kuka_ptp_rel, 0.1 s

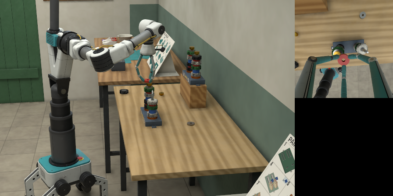R joints 90 101 -68 110 -83 107 -18, 327 -495 219, 0 1 -100, -87 -48 0, 33, tips 0 -24 198, 19 11 198, -19 11 199. Torso joints 301. Base. Camera -896 -2324 917, 52 78 -34, 83 -55 0

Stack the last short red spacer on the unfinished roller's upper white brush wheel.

PTP_REL {A1 -0.46, A2 1.14, A3 0.08, A4 -1.84, A5 -0.44, A6 -0.21, A7 -3.01}
GRIP(18.0)
